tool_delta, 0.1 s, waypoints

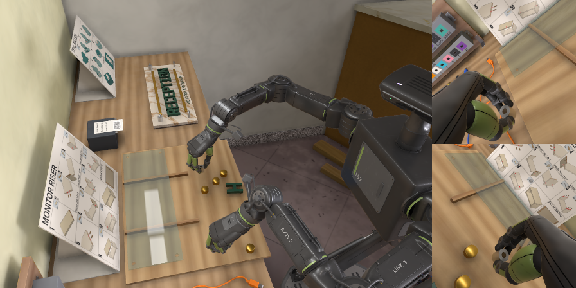R -39 888 915, 0 100 0, -85 0 -52, 12, tips 15 33 124, 24 59 125, 6 61 125, -10 43 56, -22 42 51. L 30 884 595, 0 100 0, 98 0 21, 11, tips 15 -33 124, 24 -59 126, 6 -59 125, -10 -43 55, -22 -42 50. Base. Camera 984, 1 65 76, 100 -1 0

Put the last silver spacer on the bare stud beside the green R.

R498502502500501500488t502516495i499492497m500492497r500500500l500500500 L500497502500501501489t501484495i498509497m500508496r500500500l501500500 B500486501
